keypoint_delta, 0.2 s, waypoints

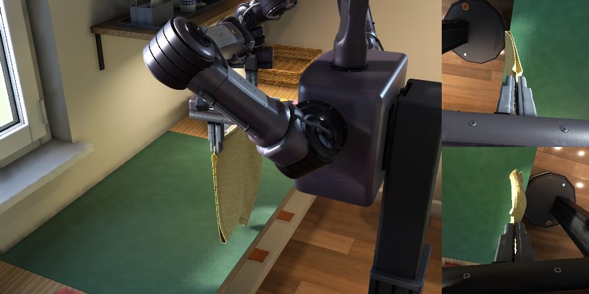R 70 542 1360, 0 100 0, 99 0 -14, 2. L -24 586 1128, 1 100 -1, -93 1 38, 2. Base. Camera 954, -1 46 89, 100 2 0

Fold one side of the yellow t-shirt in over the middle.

R460530519504500501496500503 L460530520504500498496500502 B500500500
